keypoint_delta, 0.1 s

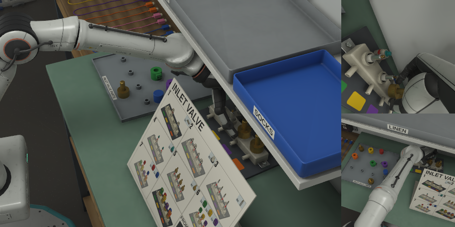R 177 1067 1100, 26 80 -54, 91 -2 41, 25, tips 20 34 177, 22 99 178, 9 62 98, -14 57 88, -31 55 80. Base. Camera 1130, -2 68 74, 100 3 0

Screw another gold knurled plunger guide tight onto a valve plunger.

R491502496515498499518497513t500500500i500500500m500500502r500500503l501500503 B500500500
